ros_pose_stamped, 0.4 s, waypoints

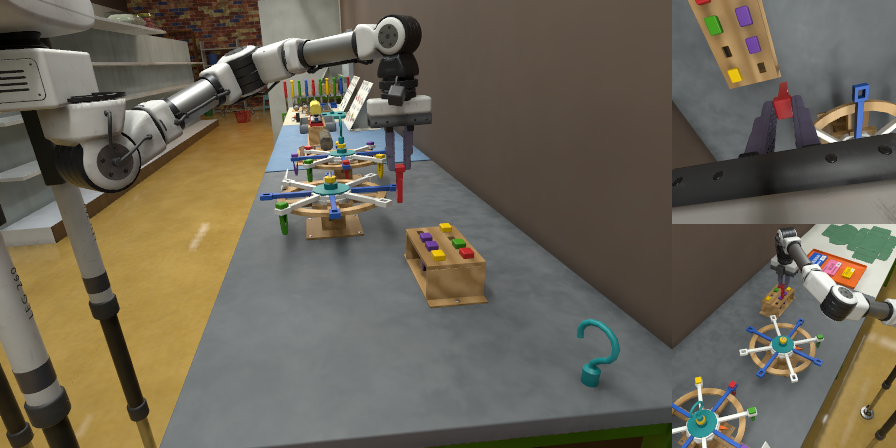R 772 -37 210, 1 0 -100, -99 16 -1, 19. Base. Camera 497 -791 402, 18 92 -36, 98 -21 -6
pose: {position: {x: 0.7725, y: -0.0368, z: 0.2100}, orientation: {x: -0.650, y: 0.760, z: -0.001, w: 0.003}}
gripper: {position: 0.0189}
base: {forward: 0.0000, left: 0.0000, turn_left: 0.000}

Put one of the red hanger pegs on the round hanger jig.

pose: {position: {x: 0.6552, y: 0.0413, z: 0.1873}, orientation: {x: -0.653, y: 0.757, z: -0.001, w: 0.003}}
gripper: {position: 0.0000}
